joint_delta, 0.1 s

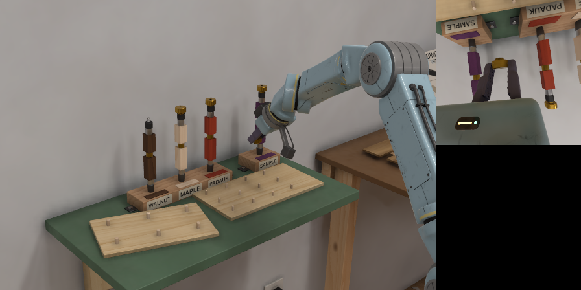R joints 26 43 12 79 16 26 -51, 750 -187 1000, 66 6 -75, -10 100 -1, 25. Torso joints 494. Base. Camera -317 831 1598, 70 -60 -39, -64 -77 1

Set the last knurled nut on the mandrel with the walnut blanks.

R459476492506487517518491 B500500500
